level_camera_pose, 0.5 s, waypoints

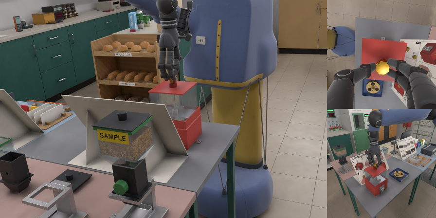R 2 376 1323, 0 100 0, -40 0 -92, 27, tips 0 -25 176, 15 24 177, -15 25 177. Base. Camera 654, -3 36 93, 100 9 0
R501594581500600500460500408027t500500500i500500500m500500500 B500500500

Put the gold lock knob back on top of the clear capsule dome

R500594580499600500483500401033t500496500i500503500m500503500
